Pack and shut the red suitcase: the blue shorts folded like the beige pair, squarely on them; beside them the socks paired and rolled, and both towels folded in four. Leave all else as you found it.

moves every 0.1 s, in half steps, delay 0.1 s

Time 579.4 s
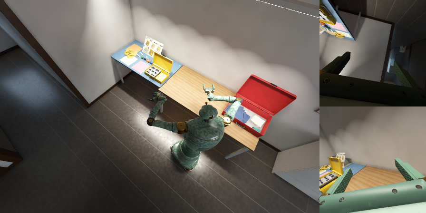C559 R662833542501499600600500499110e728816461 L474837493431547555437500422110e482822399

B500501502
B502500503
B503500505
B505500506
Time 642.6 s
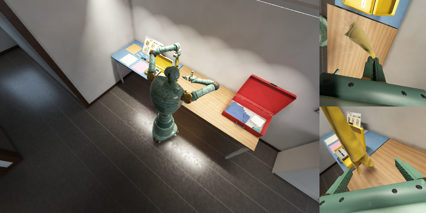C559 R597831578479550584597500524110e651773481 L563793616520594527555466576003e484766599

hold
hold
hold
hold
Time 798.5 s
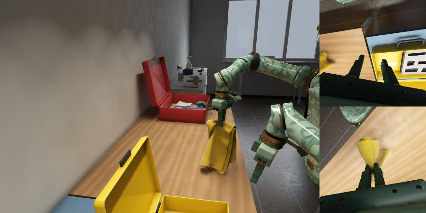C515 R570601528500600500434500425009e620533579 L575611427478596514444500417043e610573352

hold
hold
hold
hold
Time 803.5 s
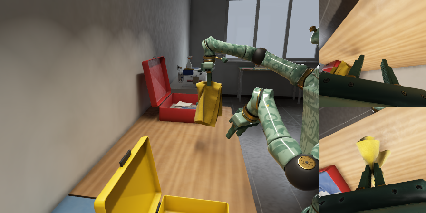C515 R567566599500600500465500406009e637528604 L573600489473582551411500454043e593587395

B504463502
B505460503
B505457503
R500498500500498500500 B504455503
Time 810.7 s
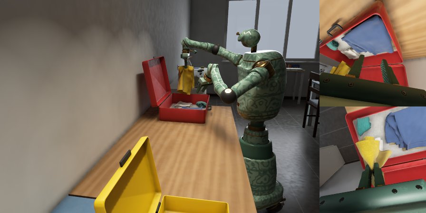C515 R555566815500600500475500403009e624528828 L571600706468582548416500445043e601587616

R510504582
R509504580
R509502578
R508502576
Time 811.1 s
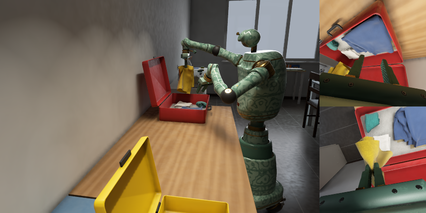C515 R557567833500600499475500403009e627531831 L572600707468582548416500445043e601587616

R509502578
R511504579
R508502579
R508506576
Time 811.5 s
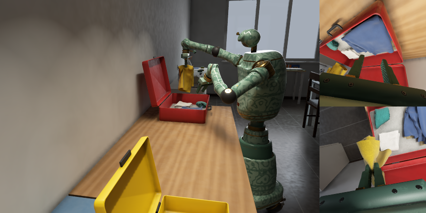C515 R559568850500600499475500403009e626533831 L572600706468582548416500445043e601587616

R508530560
R507554546
R506566542
R505566537
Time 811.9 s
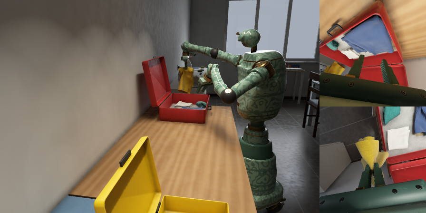C515 R560577862501600500475500403009e623537830 L572600706468582548416500445043e601587616

R501560520503498500500
R497552503507498499500
R496548493509500498500
R496548493507500499500
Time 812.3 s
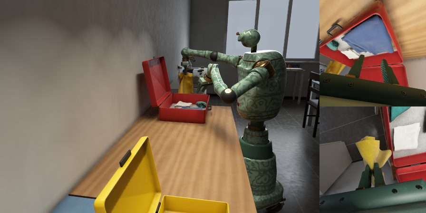C515 R560590866501600503475504403009e623543832 L571600706468582548416500445043e601587616

R496548493507498499500
R495546491507498499500e502510506
R493528479509500498500
R489512468509500498500
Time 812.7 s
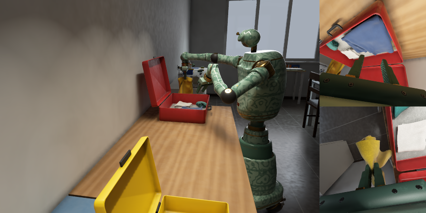C515 R558600864502600509475509403009e625547834 L571600707468582548416500445043e601587616

R487504462509500498500
R488502460506500498500
R488502460507500496500
R488504463509500498500
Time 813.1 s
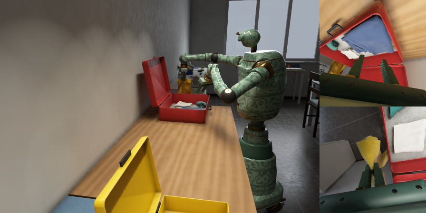C515 R556601856504599514475515404009e625546833 L571600706468582548416500445043e601587616

R487504462509500498500
R488504460509498498500
R491504464509498498500
R492506465509500498500
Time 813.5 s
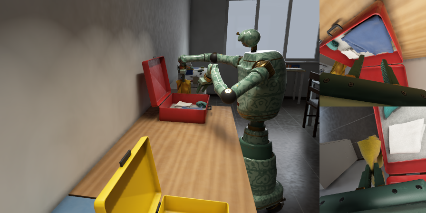C515 R553603848505598520476521405009e623546832 L571600706468582548416500445043e601587616

R492508468510500497500
R492508468510500497500
R493508467510500497500
R492508465510500497500
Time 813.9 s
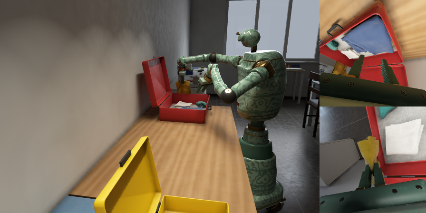C515 R551605840507596527476528407008e620546829 L571600706468582548416500445043e601587616

R492508468509500498500
R491506466509500498500
R493506467510500497500
R492508465510500497500
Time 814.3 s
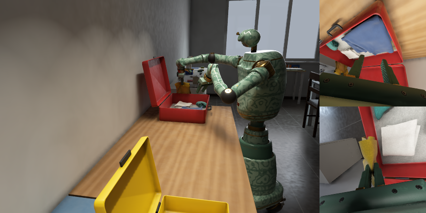C515 R549607833509594533477534409008e616546826 L571600707468582548416500445043e601587616

R492510468509500498500
R493514469509498498500
R493516469510498497500
R493516469512500498500
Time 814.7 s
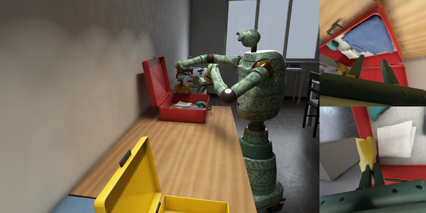C515 R548610826511591539478541411008e612546822 L571600706468582548416500445043e601587616

R493516469510500500500e478496474
R493516469509500498500e476500471
R493514469509500498500
R494514471509500498500
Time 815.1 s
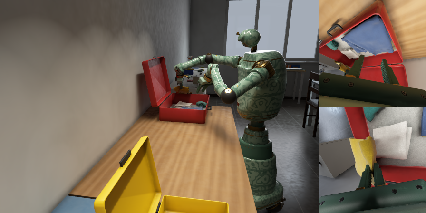C515 R546613820512588546478547415008e607547816 L572600706468582548416500445043e601587616

R496508483
R499502493
hold
hold
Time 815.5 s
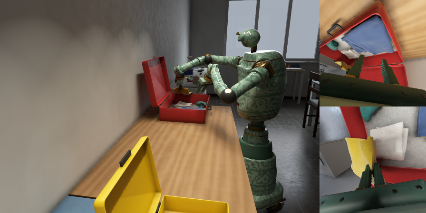C515 R545615816512587548478550416008e604548812 L571600706468582548416500445043e601587616

hold
R500498500502500499500
hold
hold
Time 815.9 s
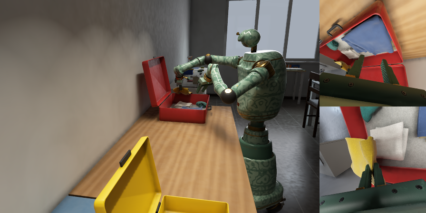C515 R545615816513587548478550416008e604548812 L571600706468582548416500445043e601587616

hold
hold
hold
hold
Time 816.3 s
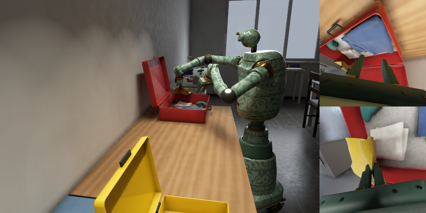C515 R545615816513587548478550416008e604548812 L571600706468582548416500445043e601587616

hold
hold
hold
hold
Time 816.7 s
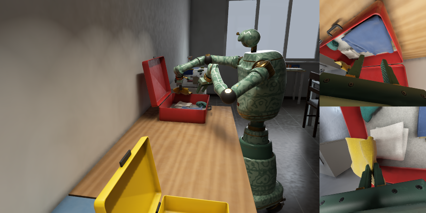C515 R545615816513587548478550416008e604548812 L571600706468582548416500445043e601587616

hold
R498504491503500500500
R495508481
R492510475504500499500
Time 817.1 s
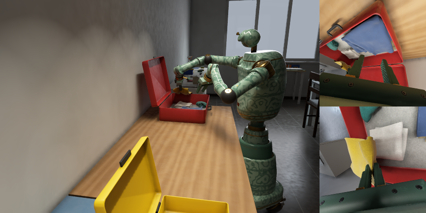C515 R545616815513586549478551417008e604548811 L572600707468582548416500445043e601587616

R492510478504500499500
R492510478504500499500
R493510479504500499500
R492510478504498499500
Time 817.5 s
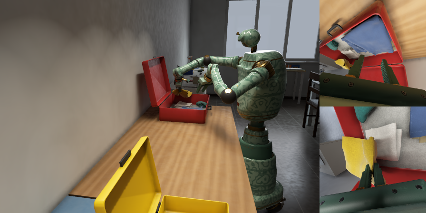C515 R543618810514585551479553418008e601550806 L571600706468582548416500445043e601587616

R492510478504498499500
R494510477504500499500
R494514477
R491516476503500500500
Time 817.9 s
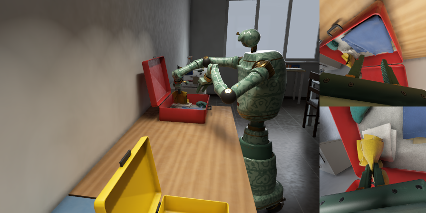C515 R541621805514584553479555419008e598552801 L571600706468582548416500445043e601587616

R492516475
R492516475504500499500
R492514475
R491514474503498500500
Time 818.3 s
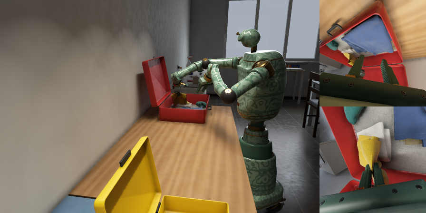C515 R539625800515582555479557420008e596556795 L572600706468582548416500445043e601587616

R492514478503498500500
R495508488503500500500
R499502496
R502500499
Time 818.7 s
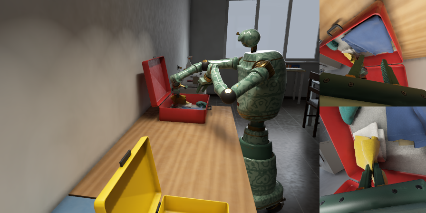C515 R538627796514582556480557421008e594559789 L571600706468582548416500445043e601587616

hold
hold
R499508496501500504500
R496520493501500507500
R495526491500502510500
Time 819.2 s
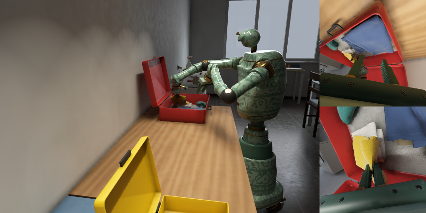C515 R537629796513582556478557421008e594559789 L571600706468582548416500445043e601587616

R492524491500502510500
R492524491500502510500
R494526489500502510500
R494524492500500510500
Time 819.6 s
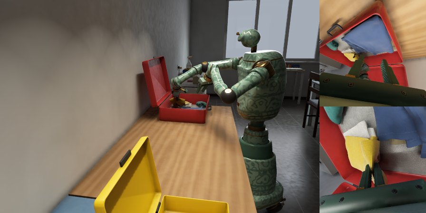C515 R536635794508583555473555421008e594562788 L571600706468582548416500445043e601587616

R495524494500500510500
R498526494499502508500
R498526494501500507500
R497524497501500507500
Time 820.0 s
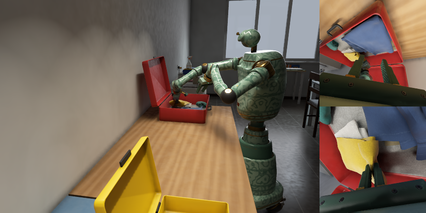C515 R535640792503583555470553421008e595565787 L571600706468582548416500445043e601587616

R499524498
R497524497499500506500
R497522497499500506500
R499514498
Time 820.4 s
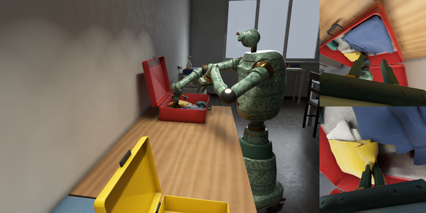C515 R534646792500583555468552421008e595569786 L571600706468582548416500445043e601587616

R500504500
hold
hold
R500498500498500501503
R500498497498500501514
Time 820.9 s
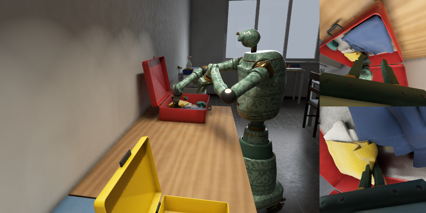C515 R534647792499583555468552421008e595570785 L571600706468582548416500445043e601587616

hold
R500496497501500502511
hold
R500496497
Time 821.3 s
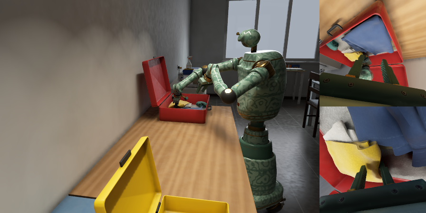C515 R534647791499584555467552421033e595570785 L571600706468582548416500445043e601587616

R499490493
R500484487501500502500
R500482484500500503500
R500484484500500503500e496482498
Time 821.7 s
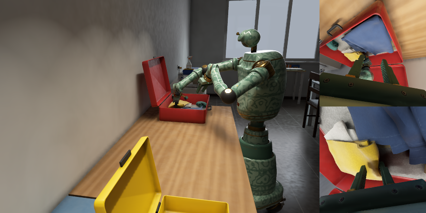C515 R533645790498583555467552421033e595568785 L571600706468582548416500445043e601587616

R500482484501500504500
R502478483
R505464481497500503500
R509450477494500502500
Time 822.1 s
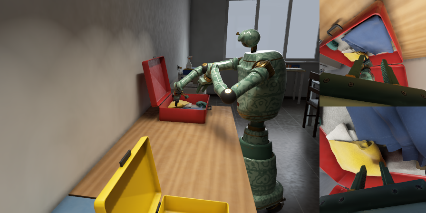C515 R533641786496583556466551421033e594565785 L571600706468582548416500445043e601587616

R511442475491498502500
R513442479488498502508
R520448499485496504500
R529454520479494507516
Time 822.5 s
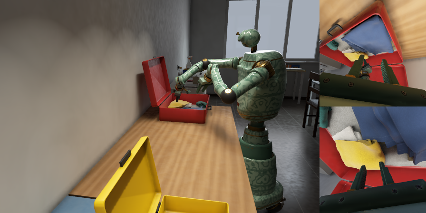C515 R536630781493586550466545418033e595555791 L571600706468582548416500445043e601587616

R535454533475494508500
R536454535475492508525
R535454533475492508500
R534454532475492508508
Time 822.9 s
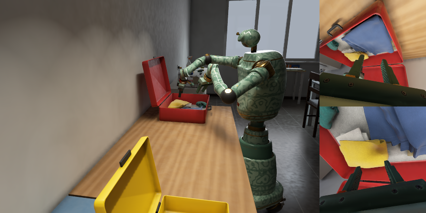C515 R542620787486592535468530410058e603547811 L572600707468582548416500445043e601587616

R535452533475492508500
R531456531476494509500
R521472519485496504500
hold
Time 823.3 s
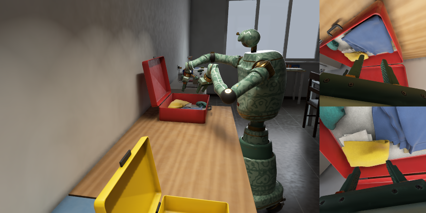C515 R549610794478596517472511404066e618544827 L572600706468582548416500445043e601587616

hold
hold
R501500502
hold
